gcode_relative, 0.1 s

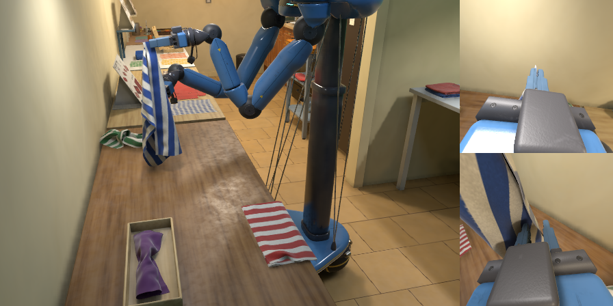R 682 70 1084, 58 74 -34, 78 -62 0, 28. L 642 103 1316, 99 0 -10, 0 -100 0, 3. Base. Camera 654 1582 1540, -18 -89 -42, -98 20 -2

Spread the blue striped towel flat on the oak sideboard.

T1 G91 G1 X0.0 Y0.0 Z0.0 A-0.2 B-0.2 C0.2 S28.2
T2 G91 G1 X0.0 Y0.0 Z0.0 A0.0 B0.0 C0.0 S0.0
